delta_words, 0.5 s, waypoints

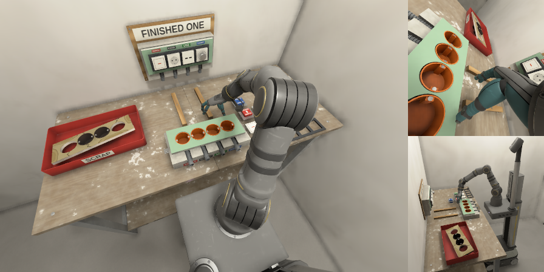R 45 542 508, 0 100 10, -99 -2 15, 81, tips 13 -9 104, 20 85 106, 6 88 105. Base. Camera 642, 0 82 57, 100 0 0

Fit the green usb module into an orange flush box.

R right 100 away 125 tipnear 3 cw 39 tipleft 2t500500500i500502499m500500500
